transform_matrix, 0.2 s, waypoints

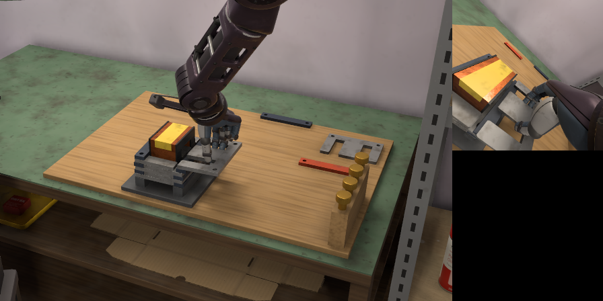R 258 -445 98, 0 1 -100, 85 -52 -1, 34, tips 12 16 104, 19 62 105, 5 62 105, -8 36 47, -18 35 43. Base. Camera -742 -303 700, 85 -14 -51, -16 -99 1
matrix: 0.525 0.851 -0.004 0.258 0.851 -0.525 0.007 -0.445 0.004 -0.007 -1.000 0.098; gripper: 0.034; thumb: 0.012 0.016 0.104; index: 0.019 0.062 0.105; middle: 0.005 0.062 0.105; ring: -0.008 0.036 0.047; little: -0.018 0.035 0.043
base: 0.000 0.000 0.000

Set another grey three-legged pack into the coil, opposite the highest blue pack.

matrix: 0.526 0.850 -0.007 0.260 0.850 -0.526 0.008 -0.444 0.003 -0.010 -1.000 0.099; gripper: 0.020; thumb: 0.017 0.053 0.090; index: 0.018 0.041 0.099; middle: 0.005 0.045 0.099; ring: -0.008 0.035 0.048; little: -0.018 0.034 0.044
